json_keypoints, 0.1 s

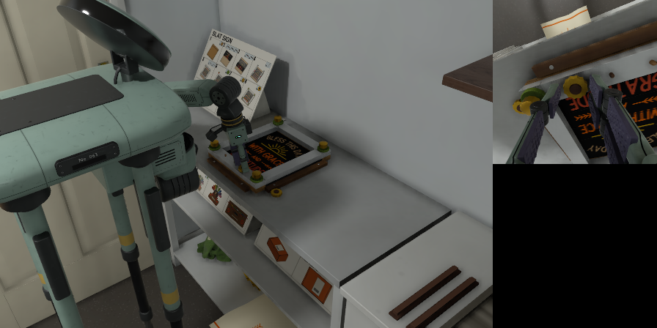R 473 34 64, 15 -5 -99, 34 94 1, 38. Base. Camera -187 -972 848, 46 70 -55, 81 -58 -5
{"arm": {"points": [455.5, 39.5, 182.2, 463.1, 7.0, 63.4, 483.0, 61.2, 63.8]}, "base": [0.0, 0.0, 0.000]}

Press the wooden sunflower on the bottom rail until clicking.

{"arm": {"points": [463.4, 37.2, 185.0, 464.3, 6.2, 65.5, 484.2, 60.4, 65.6]}}
